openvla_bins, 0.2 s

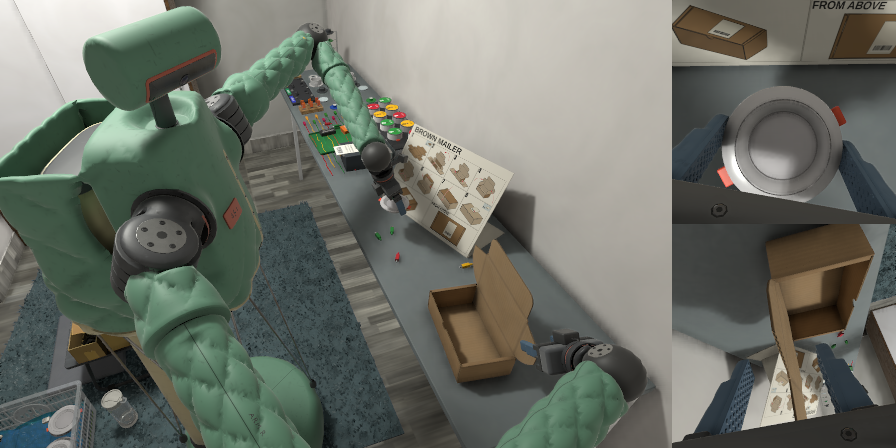R 427 250 872, -6 6 100, -99 13 -7, 56. L 195 -71 1385, 37 61 70, 37 60 -71, 94. Base. Camera 989, -5 -76 -65

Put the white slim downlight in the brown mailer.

128 129 128 128 128 128 129 145 154 97 127 134 133 208 128 128 128
